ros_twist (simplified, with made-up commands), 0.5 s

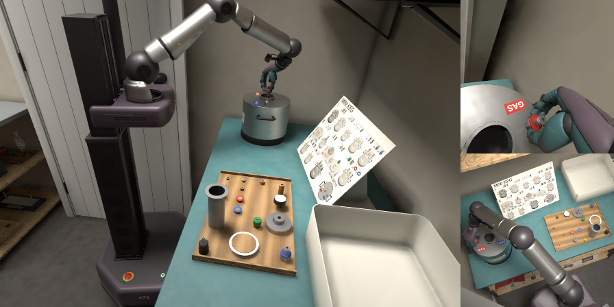R 582 279 992, 0 0 -100, -44 90 0, 21, tips 14 27 124, 24 64 125, 6 64 125, -10 40 61, -21 40 55. Base. Camera 285 -992 1394, 9 85 -51, 100 -8 4

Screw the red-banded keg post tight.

twist: {linear: {x: 0.000, y: -0.001, z: 0.000}, angular: {x: -0.01, y: -0.01, z: -1.89}}
gripper: {position: 0.007}
thumb: {thumb_x: 0.000, thumb_y: 0.000, thumb_z: 0.000}
index: {index_x: 0.000, index_y: 0.000, index_z: 0.000}
middle: {middle_x: 0.000, middle_y: 0.000, middle_z: 0.000}
ring: {ring_x: 0.000, ring_y: 0.002, ring_z: -0.006}
little: {little_x: -0.001, little_y: 0.000, little_z: -0.004}
cmd_vel: {linear: {x: 0.000, y: 0.000}, angular: {z: 0.000}}
